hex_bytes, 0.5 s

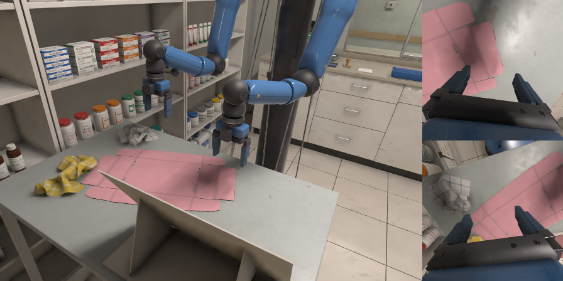R -187 433 970, 0 100 0, 83 0 -56, 94. L 82 490 751, 0 100 0, 83 0 -56, 94. Base. Camera 1439, 2 50 87, 100 -4 0

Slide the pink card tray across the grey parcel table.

8008008008008008000008008008008008008000009CD5A38FD
